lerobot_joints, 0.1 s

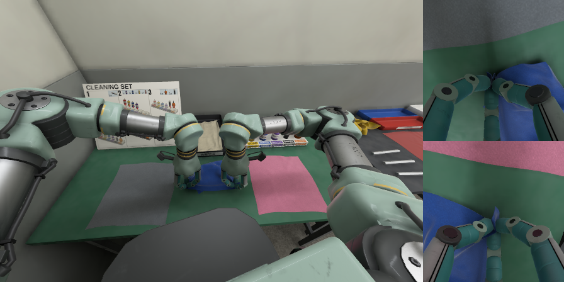R joints 83 44 -86 131 -127 118 86, 340 -189 35, -13 -5 -99, -78 62 7, 2, tips 0 -9 147, 9 5 146, -8 5 147. L joints 102 4 -110 102 -104 91 68, 398 -21 29, -7 12 -99, 100 3 -7, 3, tips 0 7 146, 12 -6 147, -6 -7 146. Torso joints 267. Base. Head -17 43. Camera 105 -26 507, 70 -22 -69, -30 -96 0
{"right_j1.pos": 83.2, "right_j2.pos": 44.5, "right_j3.pos": -85.9, "right_j4.pos": 131.4, "right_j5.pos": -127.0, "right_j6.pos": 118.5, "right_j7.pos": 85.6, "right_grip.pos": 2, "right_thumb_x.pos": 0.0, "right_thumb_y.pos": -8.5, "right_thumb_z.pos": 146.8, "right_index_x.pos": 8.5, "right_index_y.pos": 5.5, "right_index_z.pos": 146.4, "right_middle_x.pos": -7.5, "right_middle_y.pos": 5.2, "right_middle_z.pos": 146.6, "left_j1.pos": 102.2, "left_j2.pos": 4.2, "left_j3.pos": -109.8, "left_j4.pos": 102.1, "left_j5.pos": -103.6, "left_j6.pos": 90.6, "left_j7.pos": 67.8, "left_grip.pos": 2, "left_thumb_x.pos": 0.0, "left_thumb_y.pos": 6.9, "left_thumb_z.pos": 145.7, "left_index_x.pos": 11.6, "left_index_y.pos": -6.5, "left_index_z.pos": 146.8, "left_middle_x.pos": -6.2, "left_middle_y.pos": -6.6, "left_middle_z.pos": 145.7, "t1.pos": 266.5, "forward.pos": 0.0, "left.pos": 0.0, "turn_left.pos": 0.0, "pan.pos": -17.2, "tilt.pos": 43.0}

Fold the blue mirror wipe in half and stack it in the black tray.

{"right_j1.pos": 83.2, "right_j2.pos": 44.5, "right_j3.pos": -85.9, "right_j4.pos": 131.4, "right_j5.pos": -127.0, "right_j6.pos": 118.5, "right_j7.pos": 85.6, "right_grip.pos": 0, "right_thumb_x.pos": 0.0, "right_thumb_y.pos": -4.4, "right_thumb_z.pos": 145.0, "right_index_x.pos": 3.7, "right_index_y.pos": 2.4, "right_index_z.pos": 144.0, "right_middle_x.pos": -3.6, "right_middle_y.pos": 2.0, "right_middle_z.pos": 144.6, "left_j1.pos": 102.2, "left_j2.pos": 4.2, "left_j3.pos": -109.8, "left_j4.pos": 102.1, "left_j5.pos": -103.6, "left_j6.pos": 90.6, "left_j7.pos": 67.8, "left_grip.pos": 0, "left_thumb_x.pos": 0.0, "left_thumb_y.pos": 3.6, "left_thumb_z.pos": 144.3, "left_index_x.pos": 3.3, "left_index_y.pos": -2.6, "left_index_z.pos": 144.3, "left_middle_x.pos": -3.4, "left_middle_y.pos": -2.3, "left_middle_z.pos": 143.6, "t1.pos": 266.5, "forward.pos": 0.0, "left.pos": -0.1, "turn_left.pos": 0.0, "pan.pos": -17.3, "tilt.pos": 43.0}
